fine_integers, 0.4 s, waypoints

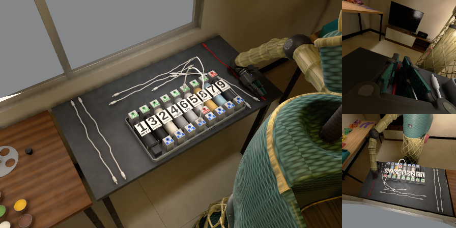R 687 -293 30, -85 -40 -34, -43 90 0, 12. Base. Camera -213 464 1295, 56 -14 -82, -22 -98 2
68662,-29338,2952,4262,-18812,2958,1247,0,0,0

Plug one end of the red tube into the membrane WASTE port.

68603,-29246,3615,4273,-18867,2884,25,0,0,-2
